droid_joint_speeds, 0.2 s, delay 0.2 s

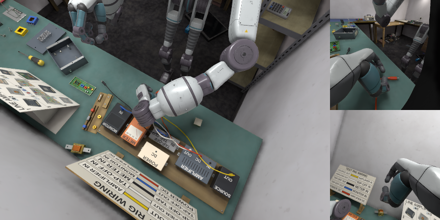R joints 44 20 -16 134 11 -77 37, 683 -99 1234, 61 30 -73, 78 -5 63, 5, tips 24 40 133, 26 77 135, 9 54 93. L joints 77 22 -83 63 113 -94 -65, 596 46 827, -50 23 -83, 42 91 0, 5, tips 24 -40 133, 26 -77 136, 8 -55 93. Torso joints 529. Base. Camera 932 239 1650, -31 -11 -94, -40 92 3

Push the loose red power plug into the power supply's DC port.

[0.00, 0.00, 0.00, 0.00, 0.00, 0.00, 0.00, 0.96, 0.000, 0.000, 0.000, 0.000, 0.000, 0.000, 0.000, 0.000, 0.000, -0.08, 0.01, -0.02, 0.00, -0.06, -0.03, -0.15, 0.96, 0.000, 0.000, 0.000, 0.000, 0.000, 0.000, 0.000, 0.000, 0.000, 0.000, 0.000, 0.000, 0.00]
